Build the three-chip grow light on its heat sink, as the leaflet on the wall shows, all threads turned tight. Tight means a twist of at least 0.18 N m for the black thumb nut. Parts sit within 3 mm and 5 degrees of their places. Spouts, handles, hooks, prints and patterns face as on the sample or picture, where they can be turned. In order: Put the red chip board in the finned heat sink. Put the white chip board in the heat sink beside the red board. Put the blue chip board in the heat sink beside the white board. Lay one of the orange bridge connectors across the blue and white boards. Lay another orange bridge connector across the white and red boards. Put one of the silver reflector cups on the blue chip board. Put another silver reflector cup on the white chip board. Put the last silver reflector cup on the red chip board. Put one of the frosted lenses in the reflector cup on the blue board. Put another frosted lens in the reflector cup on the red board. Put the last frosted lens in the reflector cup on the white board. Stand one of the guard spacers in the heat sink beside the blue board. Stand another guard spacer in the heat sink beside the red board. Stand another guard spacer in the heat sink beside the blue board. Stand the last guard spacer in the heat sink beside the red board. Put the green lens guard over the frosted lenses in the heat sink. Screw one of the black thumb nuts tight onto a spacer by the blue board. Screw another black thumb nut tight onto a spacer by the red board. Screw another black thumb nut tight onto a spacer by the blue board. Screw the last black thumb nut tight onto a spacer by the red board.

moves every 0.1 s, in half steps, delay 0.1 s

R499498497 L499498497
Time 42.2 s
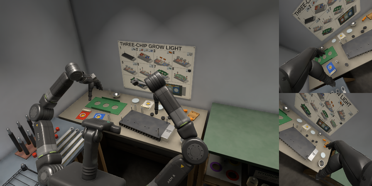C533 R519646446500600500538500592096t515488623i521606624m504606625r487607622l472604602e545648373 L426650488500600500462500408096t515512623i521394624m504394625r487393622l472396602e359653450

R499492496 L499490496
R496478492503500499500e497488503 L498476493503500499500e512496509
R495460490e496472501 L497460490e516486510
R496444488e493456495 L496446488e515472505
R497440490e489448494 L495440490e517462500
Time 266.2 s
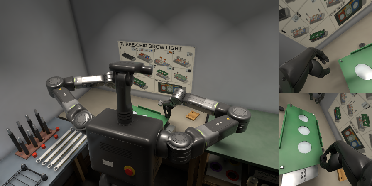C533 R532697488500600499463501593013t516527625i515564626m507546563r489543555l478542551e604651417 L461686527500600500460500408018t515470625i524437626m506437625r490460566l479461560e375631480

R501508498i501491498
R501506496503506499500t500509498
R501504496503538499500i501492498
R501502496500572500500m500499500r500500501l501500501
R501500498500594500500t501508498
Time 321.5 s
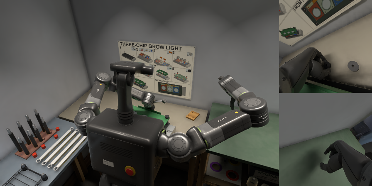C533 R637686482500600500599500510020t515522624i515572626m506543574r490540566l479539560e608626400 L509719520500600500495500400012t515473624i515435625m506457571r490460563l479461557e435638502

Lm500500497r500500497l500500498
Lm500500497r500500497l501499498
L498496499
L498482499m500500497r500499498l500499498
L496464499
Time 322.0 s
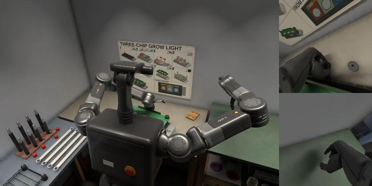C533 R637686482500600500599500510020t515522624i515572626m506543574r490540566l479539560e608626400 L509719520500600500495500400012t515473624i515435626m507456567r490460559l479460553e435638502

L494434500501498498500e489464494
L487412502501494498500m500499498r499499499l500499499e480448491
L469398504500488500500e468444488
L447404504499480502500e455450488
L429416508500472500500m500499499r500499499l500500499e445456488
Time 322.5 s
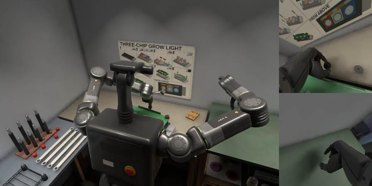C533 R637686481500600500599500510020t515522624i515572626m506543574r490540566l479539560e608626400 L505701520500600500501500400012t515473624i515435626m507455563r490459557l478458552e430629500

L416432510500466500500e440462484
L407440511500464500500
L403446509500462500500
L403450509500462500500
R498498499 L409462511499464502500
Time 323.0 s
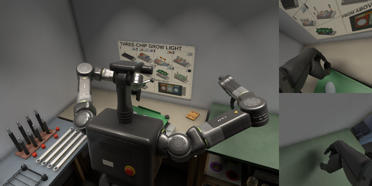C533 R637686482500600500599500510020t515522624i515572626m506543574r490540566l479539560e608626400 L483685523501600501530500405013t515473624i515435626m507455563r490458556l478459551e414620496

L433502508499474502500e463502491
L464540504499486502500e489514502
L487546500e502518507
L496528499500498500500e504512506
L499512497
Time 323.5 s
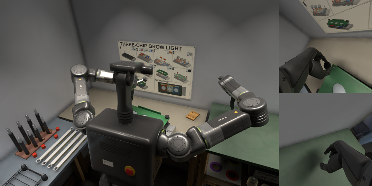C533 R637686482500600500599500510020t515522624i515572626m506543574r490540566l479539560e608626400 L472688524500600500545500410013t515473624i515435626m507455563r490458556l478459551e406622495

L500504500
hold
L498502499
hold
hold
